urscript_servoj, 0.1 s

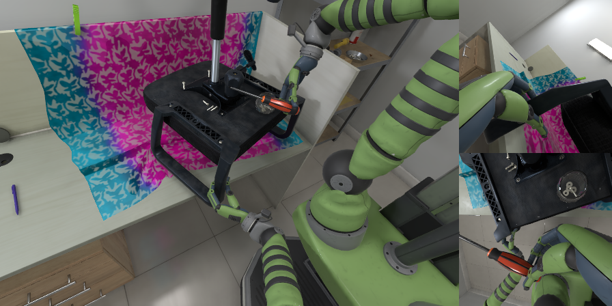R joints 68 -29 -30 125 12 84 20, 97 -458 419, 58 73 -36, -4 -42 -91, 27, tips 16 18 147, 25 59 144, 7 61 144. L joints -23 97 37 103 -24 -67 38, 297 -465 138, -24 -97 0, -97 24 0, 22, tips 15 -18 148, 23 -59 142, 5 -51 143. Torso joints 470. Camera 537 -124 785, -39 -52 -76, -87 49 11
servoj([1.1782, -0.5090, -0.5220, 2.1859, 0.2094, 1.4649, 0.3559]) # right
rq_move(197) # right
set_thumb([0.016, 0.018, 0.147]) # right
set_index([0.025, 0.059, 0.144]) # right
set_middle([0.007, 0.061, 0.144]) # right
servoj([-0.4097, 1.6989, 0.6453, 1.7894, -0.4189, -1.1710, 0.6557]) # left
rq_move(207) # left
set_thumb([0.015, -0.018, 0.148]) # left
set_index([0.023, -0.059, 0.142]) # left
set_middle([0.005, -0.051, 0.143]) # left
set_torso([0.470])

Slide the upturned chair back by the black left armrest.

servoj([1.1775, -0.5079, -0.5225, 2.1849, 0.2103, 1.4650, 0.3555]) # right
rq_move(229) # right
set_thumb([0.019, 0.055, 0.144]) # right
set_index([0.020, 0.037, 0.135]) # right
set_middle([0.006, 0.048, 0.138]) # right
servoj([-0.4161, 1.6981, 0.6433, 1.7190, -0.4580, -1.0875, 0.6973]) # left
rq_move(240) # left
set_thumb([0.017, -0.048, 0.146]) # left
set_index([0.020, -0.041, 0.135]) # left
set_middle([0.005, -0.040, 0.138]) # left
